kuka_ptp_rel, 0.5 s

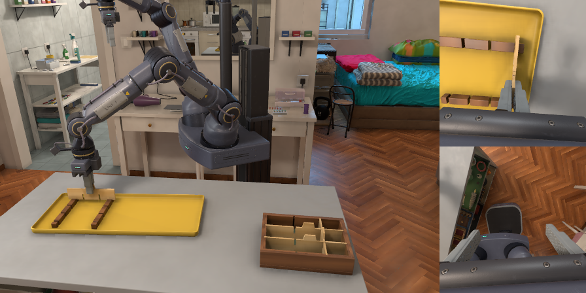R joints -23 19 11 56 -22 115 25, 420 -149 464, 0 0 -100, 0 -100 0, 110. L joints 9 49 -4 69 -19 60 -26, 583 323 54, 0 0 -100, -41 -91 0, 3. Torso joints 529. Base. Camera 551 1450 634, -32 -86 -38, -93 36 -2

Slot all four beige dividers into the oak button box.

R: PTP_REL {A1 0.00, A2 0.04, A3 0.00, A4 -0.07, A5 -0.01, A6 0.03, A7 -0.02}
L: PTP_REL {A1 1.45, A2 -12.07, A3 -1.20, A4 6.24, A5 1.15, A6 4.39, A7 0.38}
L: GRIP(0.2)
